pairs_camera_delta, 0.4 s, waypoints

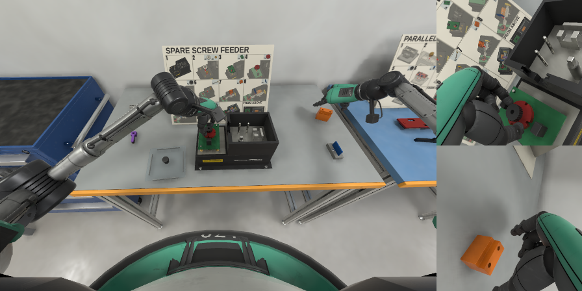R 477 -168 678, 32 11 94, -91 -25 33, 63, tips 15 -7 124, 15 100 126, 6 43 74, -10 40 66, -21 39 59. L -33 -58 520, 0 58 81, -48 71 -51, 17, tips 15 -24 124, 15 -68 126, 6 -44 70, -10 -41 62, -21 -40 56. Base. Head 0 52. Camera 1414, 0 -60 -80

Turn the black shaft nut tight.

R: position x=+0 y=+0 z=+0 thumb thumb_x=+0 thumb_y=+0 thumb_z=+0 index index_x=+0 index_y=-1 index_z=+0 middle middle_x=+0 middle_y=+0 middle_z=+0 ring ring_x=+0 ring_y=+0 ring_z=+0 little little_x=+0 little_y=+0 little_z=+0 | L: position x=+0 y=+0 z=+0 grip=-17 thumb thumb_x=+0 thumb_y=-13 thumb_z=-2 index index_x=+2 index_y=+14 index_z=-2 middle middle_x=+0 middle_y=+0 middle_z=+2 ring ring_x=+0 ring_y=+0 ring_z=+2 little little_x=+0 little_y=+0 little_z=+1 | base forward=+0 left=+0 turn_left=+0.0
